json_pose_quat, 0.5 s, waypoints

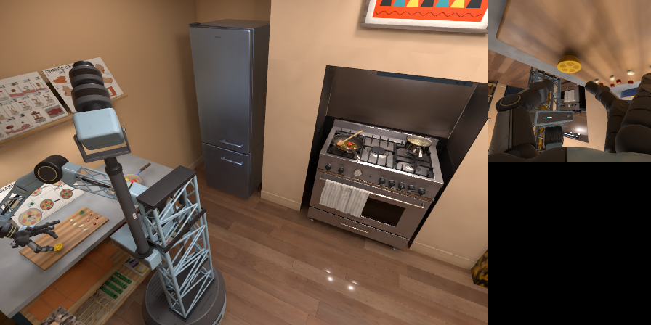R 537 386 90, -42 -52 -74, 75 -66 4, 60, tips 0 -43 176, 30 125 157, 0 40 178, -30 125 157. Base. Camera -881 619 1288, 41 -71 -57, -87 -50 0
{"arm": {"position": [0.537, 0.386, 0.090], "rotation": [0.165, 0.852, 0.381, -0.319], "gripper": 0.060, "thumb": [0.000, -0.043, 0.176], "index": [0.030, 0.125, 0.157], "middle": [0.000, 0.040, 0.178], "ring": [-0.030, 0.125, 0.157]}, "base": [0.000, 0.000, 0.000]}

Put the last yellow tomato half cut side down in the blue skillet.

{"arm": {"position": [0.538, 0.385, 0.044], "rotation": [0.164, 0.852, 0.381, -0.319], "middle": [0.000, 0.041, 0.178], "ring": [-0.030, 0.124, 0.157]}}
